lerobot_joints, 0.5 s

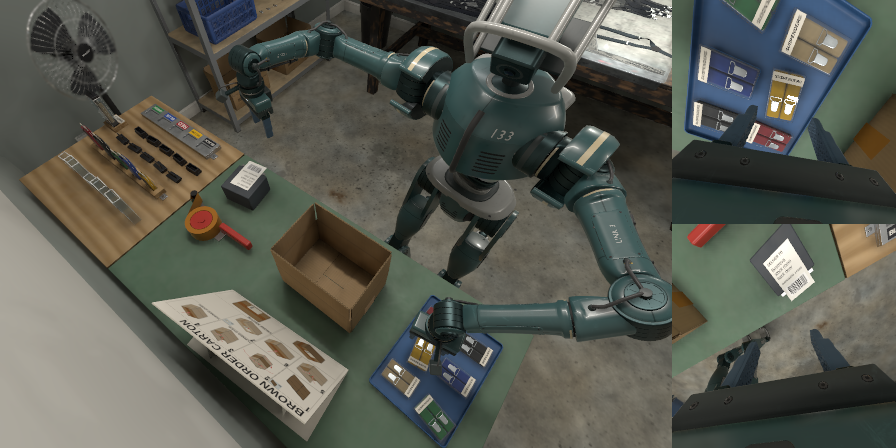R joints 102 84 -87 92 -88 104 16, 391 -513 1137, 0 0 -100, -13 -99 0, 71. L joints 101 42 -125 99 -85 62 70, 466 229 945, 0 1 -100, 30 -95 -1, 72. Torso joints 482. Base. Camera 746 222 1830, -34 -40 -85, -73 68 -3
{"right_j1.pos": 101.9, "right_j2.pos": 84.1, "right_j3.pos": -87.3, "right_j4.pos": 92.1, "right_j5.pos": -88.2, "right_j6.pos": 104.5, "right_j7.pos": 16.1, "right_grip.pos": 64, "left_j1.pos": 101.5, "left_j2.pos": 42.1, "left_j3.pos": -125.4, "left_j4.pos": 98.5, "left_j5.pos": -85.5, "left_j6.pos": 61.8, "left_j7.pos": 70.1, "left_grip.pos": 65, "t1.pos": 482.5, "forward.pos": 0.0, "left.pos": 0.0, "turn_left.pos": 0.0}

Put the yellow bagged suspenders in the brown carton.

{"right_j1.pos": 102.3, "right_j2.pos": 83.9, "right_j3.pos": -87.0, "right_j4.pos": 91.9, "right_j5.pos": -88.2, "right_j6.pos": 105.1, "right_j7.pos": 16.0, "right_grip.pos": 64, "left_j1.pos": 94.5, "left_j2.pos": 41.6, "left_j3.pos": -124.4, "left_j4.pos": 97.9, "left_j5.pos": -91.5, "left_j6.pos": 58.6, "left_j7.pos": 72.1, "left_grip.pos": 63, "t1.pos": 478.2, "forward.pos": 0.1, "left.pos": -0.1, "turn_left.pos": 0.0}
